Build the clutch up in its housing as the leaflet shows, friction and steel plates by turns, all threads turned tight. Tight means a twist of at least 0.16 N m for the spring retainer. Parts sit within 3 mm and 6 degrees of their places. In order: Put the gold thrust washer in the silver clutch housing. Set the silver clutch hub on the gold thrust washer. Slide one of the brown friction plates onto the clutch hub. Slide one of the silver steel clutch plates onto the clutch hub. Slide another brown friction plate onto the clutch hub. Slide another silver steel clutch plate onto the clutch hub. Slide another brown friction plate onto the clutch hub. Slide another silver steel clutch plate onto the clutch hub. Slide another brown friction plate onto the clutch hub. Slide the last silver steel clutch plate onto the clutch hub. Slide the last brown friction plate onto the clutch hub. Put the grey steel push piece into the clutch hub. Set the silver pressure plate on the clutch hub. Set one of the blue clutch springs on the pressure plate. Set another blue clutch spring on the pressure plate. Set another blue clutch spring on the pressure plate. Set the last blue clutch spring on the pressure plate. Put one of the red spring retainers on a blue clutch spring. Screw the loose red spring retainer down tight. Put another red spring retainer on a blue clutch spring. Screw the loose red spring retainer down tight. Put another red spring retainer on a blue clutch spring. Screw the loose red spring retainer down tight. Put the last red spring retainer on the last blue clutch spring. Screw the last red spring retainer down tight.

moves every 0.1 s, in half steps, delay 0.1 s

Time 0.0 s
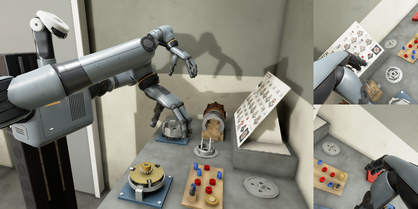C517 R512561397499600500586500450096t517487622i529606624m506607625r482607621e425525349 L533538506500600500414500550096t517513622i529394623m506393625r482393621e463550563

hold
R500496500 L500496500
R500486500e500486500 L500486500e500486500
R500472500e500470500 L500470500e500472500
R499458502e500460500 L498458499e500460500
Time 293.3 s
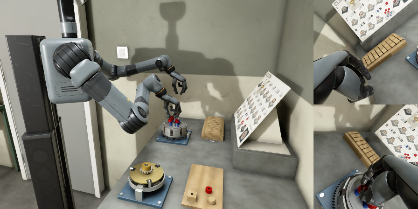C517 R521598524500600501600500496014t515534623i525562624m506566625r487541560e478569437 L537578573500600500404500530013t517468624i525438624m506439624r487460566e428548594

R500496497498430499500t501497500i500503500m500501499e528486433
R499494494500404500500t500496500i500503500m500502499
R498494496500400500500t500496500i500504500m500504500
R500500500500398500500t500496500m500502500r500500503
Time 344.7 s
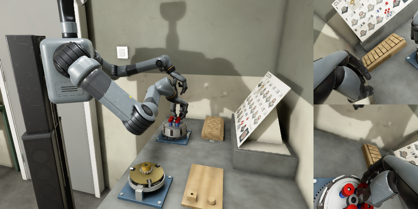C517 R531600520500600500583500556011t523534623i525563625m506560624r486543556e486562419 L537578572500600500405500530013t517468624i525438624m506439624r487460566e428547594

Rt500499500i500500499m500501500
Ri500501500m500501500
Rt500499500i500502500m500502500
R497498500t500498499i500502500m500502499
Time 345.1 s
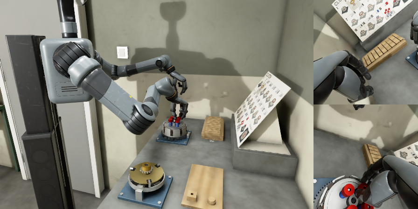C517 R531600520500600500582500557015t523531623i525565625m506562625r486542557e486562419 L537578572500600500405500530013t517468624i525438624m506439624r487460566e428547594

Rt500497500i500503500m500503500
Ri500501500m500502499 L500500497
hold
hold
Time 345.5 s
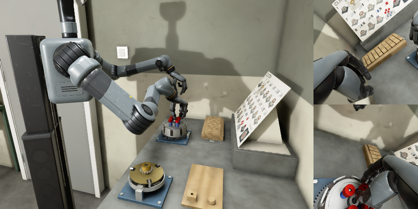C517 R531599520500600500582500557021t523529623i525567625m506565624r486542557e486562419 L537578572500600500404500530013t517468624i525438624m506439624r487460566e428547594

L500498500
Rt498499500m500500501r500499503
R500498500t496499500m500501501r500499505
R500488500t495499500r500498506
R497474500r500499506
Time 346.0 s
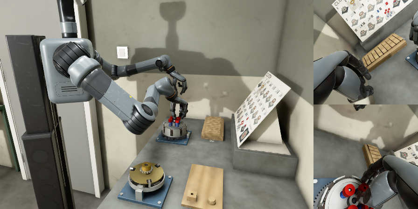C517 R531599520500600500582500557022t520528623i525567625m506566625r487541560e486562419 L537578572500600500404500530013t517468624i525438624m506439624r487460566e428547594

R483452496t498499500r500499505
R462434493r500500503
R429428487500498500500
R400430474499496502500t499500500e497502482
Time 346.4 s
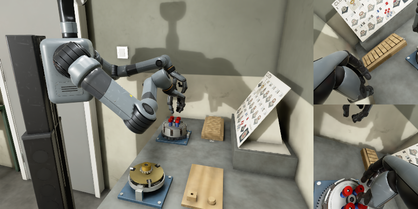C517 R525588519501600500582499557023t518527623i525567625m506566625r487540566e487561418 L537578572500600500404500530013t517468624i525438624m506439624r487460566e428547594

R400436446499496502500e490502458
R424448416499496502500
R466472391499496502500
R502494382
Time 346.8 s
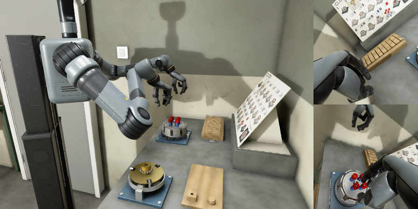C517 R507575506501600501580499560023t517527623i525566625m506566625r487540566e484561409 L537578573500600500404500530013t517468624i525438624m506439624r487460566e428547594

R515504404497498500500
R513504436497498500500
R506502469
hold
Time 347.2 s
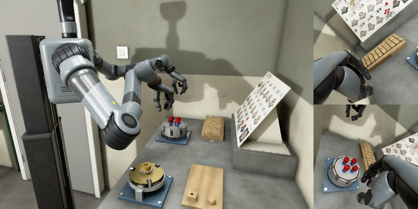C517 R509575487500600500579500561023t517527623i525566625m506566625r487540566e475559389 L537578572500600500405500530013t517468624i525438624m506439624r487460566e428547594

hold
hold
R501500498
hold
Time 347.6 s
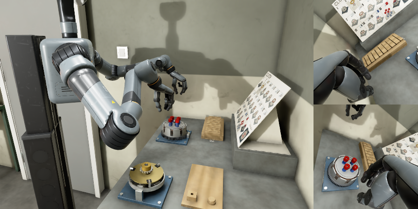C517 R509575488500600499579500561023t517527623i525566625m506566625r487540566e475559389 L537578572500600500404500530013t517468624i525438624m506439624r487460566e428547594

R501500498
hold
R501502498
hold
R500500500
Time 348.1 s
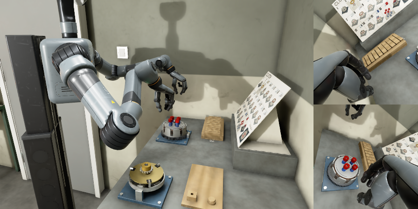C517 R510576487500600499579500561023t517527623i525566625m506566625r487540566e475559389 L537578572500600500404500530013t517468624i525438624m506439624r487460566e428547594

hold
hold
hold
hold
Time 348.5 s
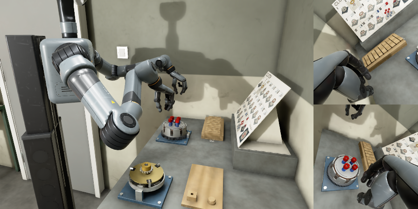C517 R510576487500600499579500561023t517527623i525566625m506566625r487540566e475559389 L537578572500600500404500530013t517468624i525438624m506439624r487460566e428547594

hold
hold
hold
hold
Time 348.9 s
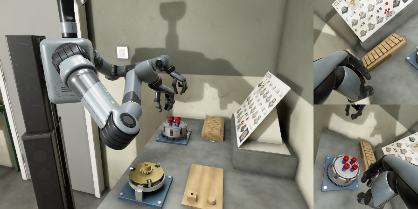C517 R510576487500600499579500561023t517527623i525566625m506566625r487540566e475559389 L537578572500600500404500530013t517468624i525438624m506439624r487460566e428547594

done
